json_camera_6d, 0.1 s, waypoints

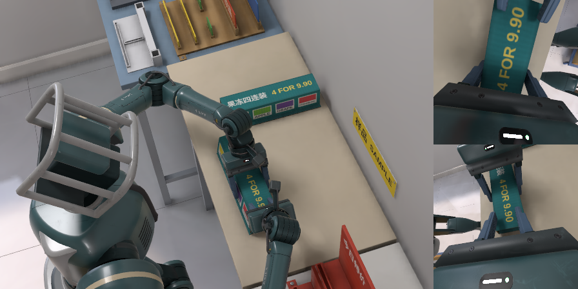R 115 156 1751, -18 -19 97, 95 -27 12, 40. L 92 119 1843, 19 84 51, -95 29 -11, 78. Base. Camera 1594, -10 -59 -80
{"right": {"position": [0.115, 0.156, 1.751], "rotation": [-0.239, -0.943, -0.231, 0.954, -0.272, 0.123], "gripper": 0.040}, "left": {"position": [0.092, 0.119, 1.843], "rotation": [0.244, 0.466, -0.850, -0.950, 0.291, -0.113], "gripper": 0.078}, "base": [0.000, 0.000, 0.000]}

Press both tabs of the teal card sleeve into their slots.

{"right": {"position": [0.116, 0.162, 1.759], "rotation": [-0.231, -0.946, -0.228, 0.958, -0.262, 0.115], "gripper": 0.040}, "left": {"position": [0.092, 0.126, 1.850], "rotation": [0.234, 0.470, -0.851, -0.953, 0.283, -0.105], "gripper": 0.077}, "base": [0.000, 0.000, 0.000]}
